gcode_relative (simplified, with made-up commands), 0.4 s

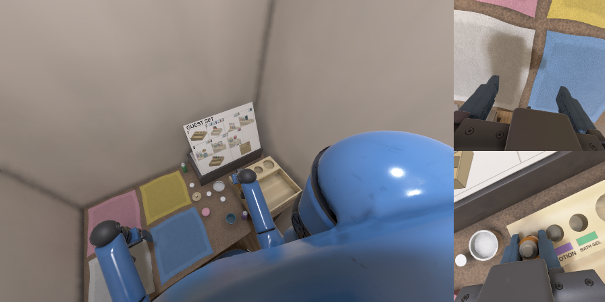R 458 -309 100, 48 -13 -87, -25 -97 0, 29. L 377 237 127, 0 0 -100, 1 -100 0, 94. Base. Camera 97 -37 891, 55 -31 -78, -49 -87 0

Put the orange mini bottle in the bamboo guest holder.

T1 G91 G1 X0.6 Y-0.1 Z-2.6 A0.0 B0.0 C0.0 S22.3
